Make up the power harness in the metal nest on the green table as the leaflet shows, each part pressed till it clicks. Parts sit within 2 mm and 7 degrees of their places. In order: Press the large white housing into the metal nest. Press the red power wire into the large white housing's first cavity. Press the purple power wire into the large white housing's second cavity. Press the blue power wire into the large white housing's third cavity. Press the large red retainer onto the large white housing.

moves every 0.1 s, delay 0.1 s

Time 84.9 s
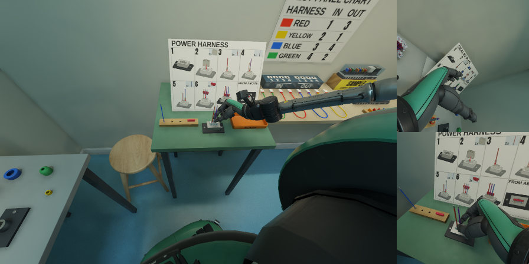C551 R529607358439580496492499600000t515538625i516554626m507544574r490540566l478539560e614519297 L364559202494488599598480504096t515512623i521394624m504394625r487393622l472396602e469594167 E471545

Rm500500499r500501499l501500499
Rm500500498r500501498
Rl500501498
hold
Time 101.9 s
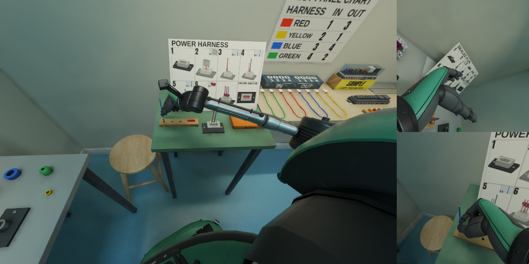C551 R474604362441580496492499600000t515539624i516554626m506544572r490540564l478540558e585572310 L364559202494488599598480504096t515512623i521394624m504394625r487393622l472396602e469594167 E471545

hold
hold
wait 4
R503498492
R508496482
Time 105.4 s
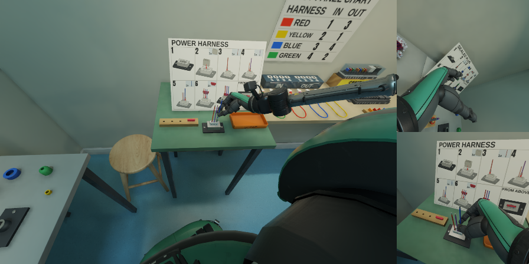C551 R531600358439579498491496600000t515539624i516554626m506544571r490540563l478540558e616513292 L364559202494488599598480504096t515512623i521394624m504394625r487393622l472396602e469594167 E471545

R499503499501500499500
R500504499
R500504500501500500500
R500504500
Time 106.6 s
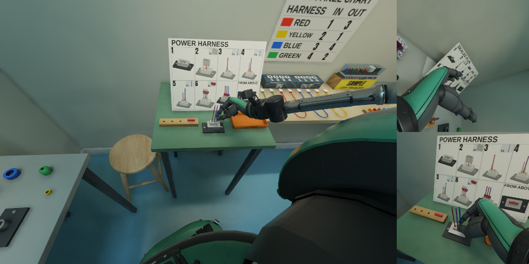C551 R531605358440580499491495599000t515539624i516554626m506544571r490540563l478540558e617519293 L364559202494488599598480504096t515512623i521394624m504394625r487393622l472396602e469594167 E471545

R500502501
hold
hold
hold
hold
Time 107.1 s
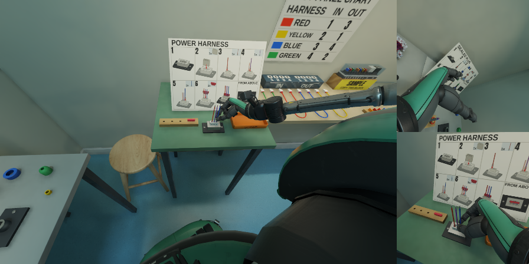C551 R531606358440580499491495599000t515539624i516554626m506544571r490540563l478540558e617519294 L364559202494488599598480504096t515512623i521394624m504394625r487393622l472396602e469594167 E471545

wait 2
Rt501506498i501495498l501500499
R500500500t502510497i502490497m501500497r500501498l501501498
R500501500t502511496i502489496r500500497l501501498
Rm500500497r500500497l500500498
Rt501510497m500500497r500500497l500500498
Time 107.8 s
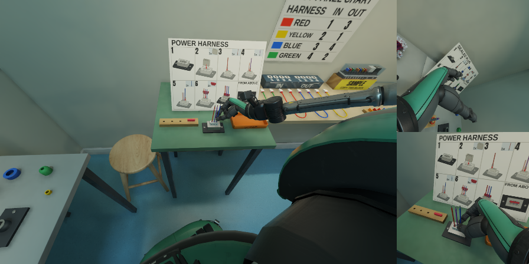C551 R531606358440580499491495599000t515540624i517553625m507544569r490541561l479540556e617520294 L364559202494488599598480504096t515512623i521394624m504394625r487393622l472396602e469594167 E471545

R501500500t501509498i501492497m500500497l500500498
Rt501505498i501495498m500500497r500501497l500501498
R500500500t501504499i501496499r500501499
R500501500m500501500
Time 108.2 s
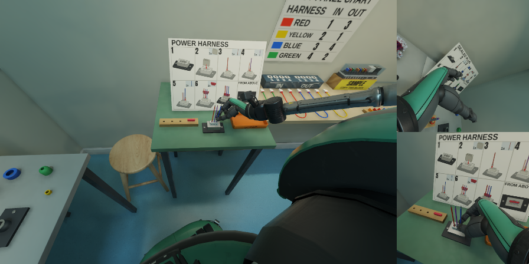C551 R531606358440580499491495599000t515540624i517553625m506544565r490541558l478541553e617520294 L364559202494488599598480504096t515512623i521394624m504394625r487393622l472396602e469594167 E471545

R500502500m500500501l501500501
R500503500i500495498m500500502r500500501
R500504500
R500505500
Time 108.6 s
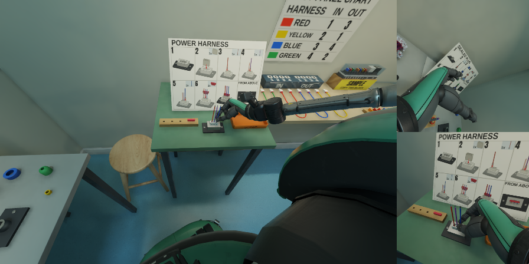C551 R531607358440580499491494599000t516539624i517553626m506544566r490541559l479541553e617521294 L364559202494488599598480504096t515512623i521394624m504394625r487393622l472396602e469594167 E471545

R500505500
R500505500t500506498i501495498
Rt500507498i501494498m500500499r500501499l500500499
Rt499508497i501493497m500500498r500501498
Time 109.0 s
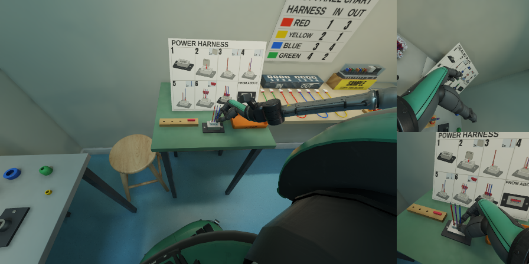C551 R531608358440580499491494599000t517539624i517553625m506544567r490541559l479541554e617522294 L364559202494488599598480504096t515512623i521394624m504394625r487393622l472396602e469594167 E471545

R501502500t499509497i501491497m500500497l500500498
Rt499510496m500501498r500501498
Rt499511496i502490496m500501498l500501499
hold
hold
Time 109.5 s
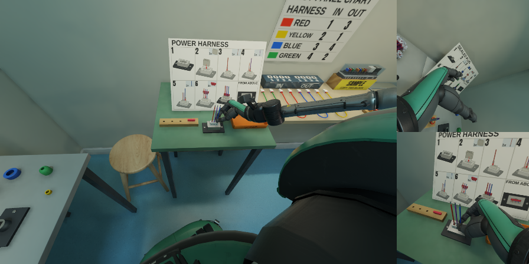C551 R531609358440580499491494599000t516540624i517553625m506545563r490543556l478542551e617522294 L364559202494488599598480504096t515512623i521394624m504394625r487393622l472396602e469594167 E471545

hold
Rt499512495i501488495
R501502500t499513495i502487495
R501503500
hold
R501503501
Rl500500499
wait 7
Rt499509497i501491497
R502501501t498507498i500493498
R501500501t498505498i500495498l501500501
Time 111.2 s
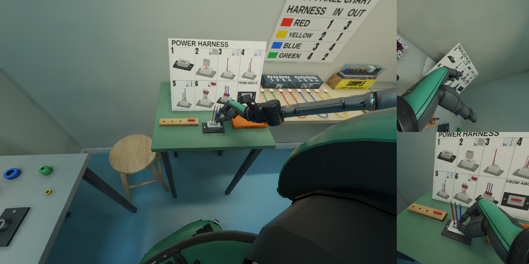C551 R531609358440580499491494599000t516540624i517553626m506545563r490543556l478542551e617522294 L364559202494488599598480504096t515512623i521394624m504394625r487393622l472396602e469594167 E471545

Rt498504499i500496498m500499501r500499501l501499502
R501500500t498503499i500497499m500499503r500499502
Rm500499504r500499503l500499502
Ri500498499l500499502
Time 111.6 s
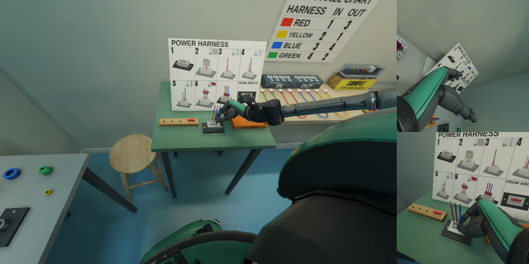C551 R531608358440580499491494599000t515539624i516554626m507544566r490542558l479541553e617522294 L364559202494488599598480504096t515512623i521394624m504394625r487393622l472396602e469594167 E471545

R501499500t499502499m500500503r500499502l500499503
R500497500r500499502
R500496501m500500502r500499502
R500496500l501500501
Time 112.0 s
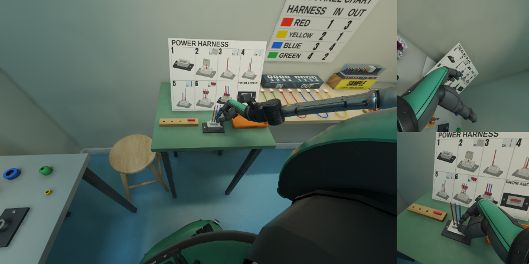C551 R531608358440580499491495599000t514538624i516554625m507544569r490541561l478540555e617521294 L364559202494488599598480504096t515512623i521394624m504394625r487393622l472396602e469594167 E471545

R500496500t500502500i500498500m500500502r500500501
R500497500
Rr500500501l500500501
Rt501503499
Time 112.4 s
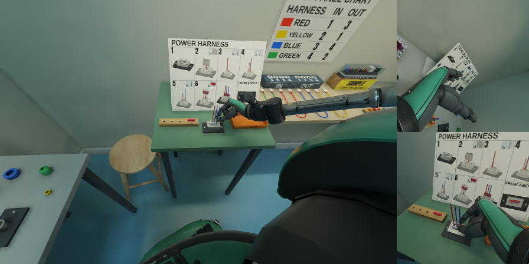C551 R531607358440580499491495599000t514538624i516554626m507544571r490541563l479540557e617521294 L364559202494488599598480504096t515512623i521394624m504394625r487393622l472396602e469594167 E471545

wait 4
Rt500501500i500499500
Rt500501500i500499500
Rt500499500i500501500
Rt500498500i500502500
Rt501497500i500503500
Rt500497500i499503500
Rt501494500i499508500m500500502r500500501l500500501
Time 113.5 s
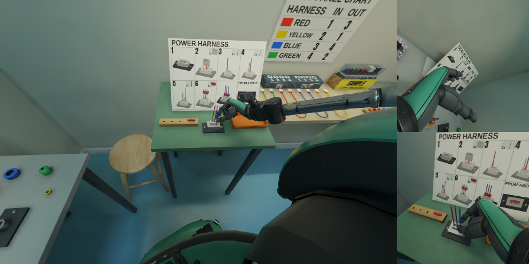C551 R531607358440580499491494599000t514536624i516557626m507544571r490541563l479540557e617521294 L364559202494488599598480504096t515512623i521394624m504394625r487393622l472396602e469594167 E471545

Rr500500502l500500502
Rm500500502
Ri500501500m500500502r500500502
Rl500499501
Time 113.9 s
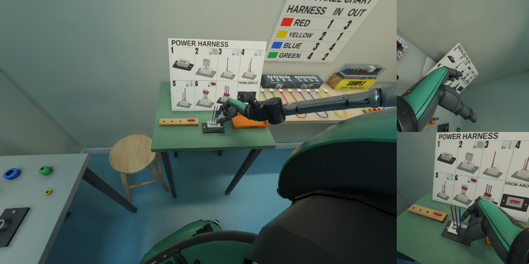C551 R531607358440580499491495599008t515531624i515563626m507544574r490541565l478539559e617521294 L364559202494488599598480504096t515512623i521394624m504394625r487393622l472396602e469594167 E471545

hold
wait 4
Re498497502
R502499500
R505499499
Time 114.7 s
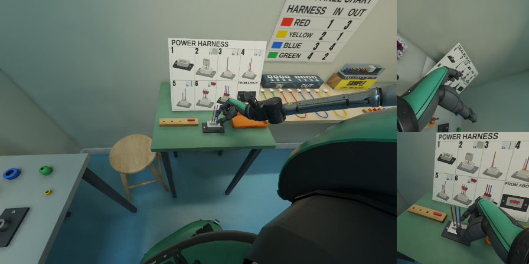C551 R531607358440580499491495599008t515531624i515563626m507544574r490541566l478539560e616519294 L364558202494488599598480504096t515512623i521394624m504394625r487393622l472396602e469594167 E471545

R509498498500502500500
R512500493500505500500
R511502488500510501500
R507506482499515501500
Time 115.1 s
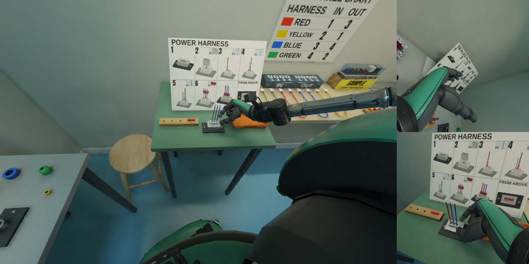C551 R535607356440580503498495600008t515531624i515563626m507544574r490541566l478539560e618517291 L364558202494488599598480504096t515512623i521394624m504394625r487393622l472396602e469594167 E471545

R501508478499519501500
R494509477499520501500
R488507479499520501500
R483506483499520501500
